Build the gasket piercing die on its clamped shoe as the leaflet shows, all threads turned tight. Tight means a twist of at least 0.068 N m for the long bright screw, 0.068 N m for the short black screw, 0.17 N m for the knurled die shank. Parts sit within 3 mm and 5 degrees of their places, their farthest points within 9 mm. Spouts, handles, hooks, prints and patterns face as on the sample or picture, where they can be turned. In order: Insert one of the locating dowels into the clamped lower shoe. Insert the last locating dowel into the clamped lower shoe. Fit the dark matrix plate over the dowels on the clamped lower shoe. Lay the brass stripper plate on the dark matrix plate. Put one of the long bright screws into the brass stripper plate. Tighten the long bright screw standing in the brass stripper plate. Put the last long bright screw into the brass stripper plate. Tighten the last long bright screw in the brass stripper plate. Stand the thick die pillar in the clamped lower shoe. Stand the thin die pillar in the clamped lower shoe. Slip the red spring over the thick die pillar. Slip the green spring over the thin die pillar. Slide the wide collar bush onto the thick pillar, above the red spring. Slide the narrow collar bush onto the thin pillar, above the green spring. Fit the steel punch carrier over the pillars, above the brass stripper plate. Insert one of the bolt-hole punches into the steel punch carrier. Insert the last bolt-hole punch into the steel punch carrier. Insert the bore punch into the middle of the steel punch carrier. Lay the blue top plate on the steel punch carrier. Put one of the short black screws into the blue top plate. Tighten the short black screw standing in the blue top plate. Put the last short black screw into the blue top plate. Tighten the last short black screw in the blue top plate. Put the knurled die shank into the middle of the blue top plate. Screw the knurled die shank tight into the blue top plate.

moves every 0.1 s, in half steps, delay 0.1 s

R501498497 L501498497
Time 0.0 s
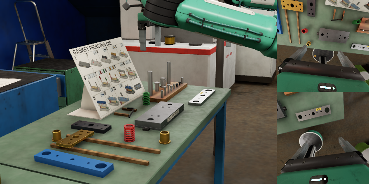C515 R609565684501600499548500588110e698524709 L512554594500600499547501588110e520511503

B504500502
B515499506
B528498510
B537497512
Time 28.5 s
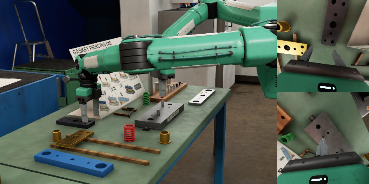C515 R524611632500600500557500418000e586520693 L452621591500600499543501590070e502546514

B516499500
B521499499
B517499499
R503500501
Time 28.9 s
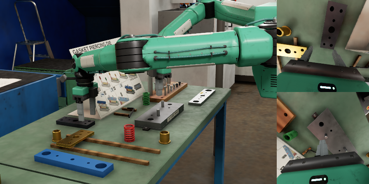C515 R519611635500600500556500417000e581520696 L447621593500600499543500590070e497546517

hold
hold
hold
hold
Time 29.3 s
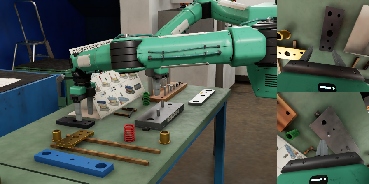C515 R519611636500600500556500417000e580520697 L447620594500600499543501590070e495545517

hold
hold
hold
hold
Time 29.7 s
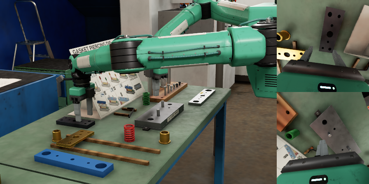C515 R517612636500600500556500417000e580520697 L445621595501600499543501590070e495546518

hold
R507498517500492500526 L502484499
R513496537500484500500 L501466502
R521494560500476500500 L499434506
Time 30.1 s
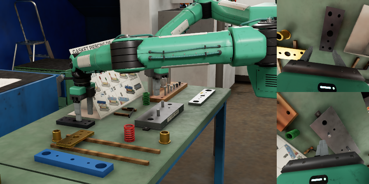C515 R518611637500600500558500419008e581520698 L446620594500600499543500590070e495545518

R527492576500468500500 L494410509
R530492584500464500500 L484400516
R528494585500464500500 L476406521
R527494583500464500500e556502537 L465444531
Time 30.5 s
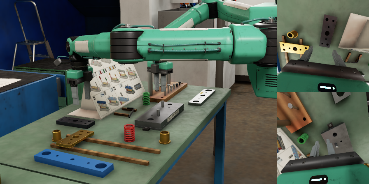C515 R523610653500600500575500434026e592521708 L443602597500600499543500590070e495537519

R527494583500464500500e556500532 L460494534
R527496583500464500500 L472550526
R527498583502464499500 L486588514
R528496580502462499500 L495598503
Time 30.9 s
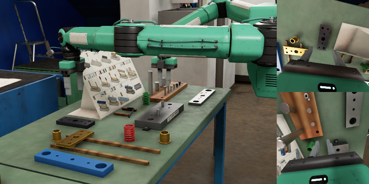C515 R529609670500600499589500454026e606522716 L436597603501600499543500590070e497538533

R528498580500462500500 L499584498
R526500581500464500500 L501562497
R528502580502464499500e538508513 L502538499
R526506574503468501500e534508511 L502518499
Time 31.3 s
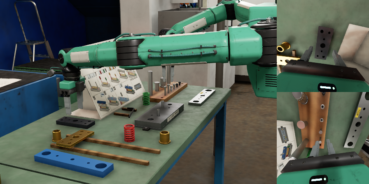C515 R535609691500600499599500485026e619525722 L434618604500600499543501590070e498548537

R520510561501472502500e527508508
R514512542500480500500e512508504
R509510520500490500500e501510502
R503506505e496508501 L502498496
